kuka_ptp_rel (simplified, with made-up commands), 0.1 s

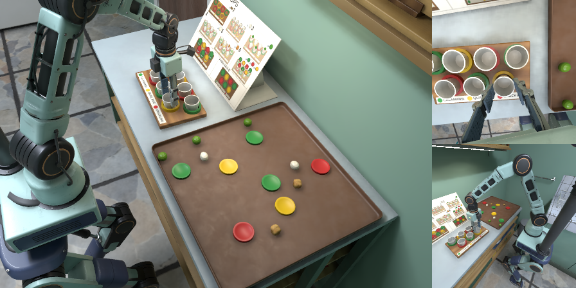R joints -26 25 5 106 -3 49 25, 436 239 74, 0 0 -100, 14 -99 0, 50. Torso joints 289. Base. Camera 135 -652 918, 31 57 -76, 89 -45 4

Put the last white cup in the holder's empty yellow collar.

PTP_REL {A1 -0.02, A2 0.17, A3 -0.01, A4 0.00, A5 -0.02, A6 -0.12, A7 0.01}
GRIP(61.9)
